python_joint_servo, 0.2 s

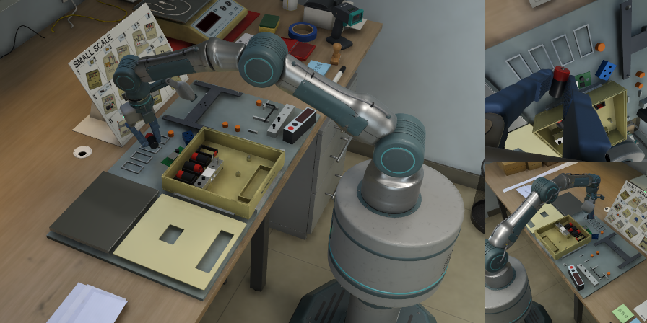R joints -11 56 55 -9 76 -128, 716 100 88, -10 -18 -98, -59 -78 21, 24. Torso joints 69. Base. Camera -149 1273 1259, 33 -67 -66, -89 -45 1
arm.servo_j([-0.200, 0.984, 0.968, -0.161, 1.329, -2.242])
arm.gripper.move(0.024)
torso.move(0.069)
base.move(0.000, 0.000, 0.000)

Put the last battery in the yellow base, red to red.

arm.servo_j([-0.174, 0.947, 1.019, -0.109, 1.354, -1.949])
arm.gripper.move(0.000)
